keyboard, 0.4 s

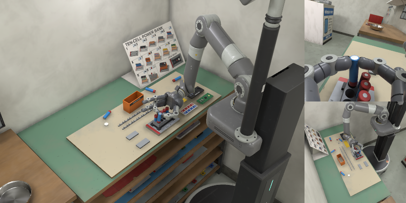R 34 1158 1313, -58 3 -82, -81 -15 57, 10, tips 0 -19 158, 30 96 176, 0 14 160, -30 94 177. Base. Camera 1278, 0 63 77, 100 0 0

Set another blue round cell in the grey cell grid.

> a1 f6 w1 k1 l2 x10
